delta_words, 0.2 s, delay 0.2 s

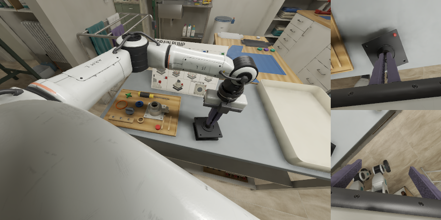R 404 261 -31, 0 100 0, 47 1 -88, 128. L 205 430 265, 0 100 0, 97 0 -24, 7. Base. Head 32 52. Camera 526, 0 79 61, 100 0 0

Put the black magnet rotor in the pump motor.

L down 20 tipaway 0 close 7
